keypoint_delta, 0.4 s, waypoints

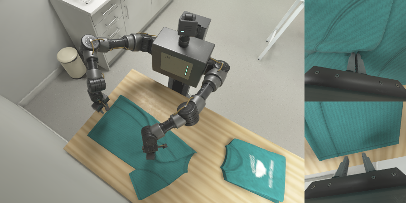R -337 1051 485, -1 100 -1, -54 -1 -84, 40. L -20 1140 210, 0 100 0, -4 0 -100, 4. Base. Camera 1937, -1 89 46, 100 1 0

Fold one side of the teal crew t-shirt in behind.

R500501501501499499501499499 L501498502499500496500499505 B500500500
